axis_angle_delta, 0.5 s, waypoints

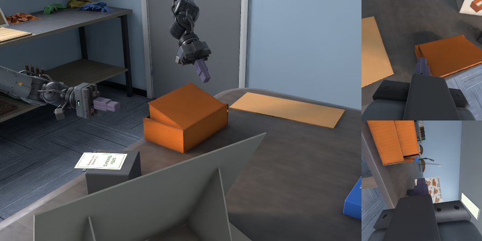R 489 -183 120, 98 22 -4, 3 1 100, 0. L 597 126 139, 70 -32 -64, -43 -90 -3, 0. Base. Camera 1396 -997 631, -57 70 -42, 78 62 -3

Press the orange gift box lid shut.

right position: -0.3 -11.8 1.4; rotation: -0.06 0.17 0.98 8.5; gripper: 2.4
left position: -0.8 -1.6 2.0; rotation: 0.38 0.81 -0.45 19.1
base: 0.0 0.0 0.0
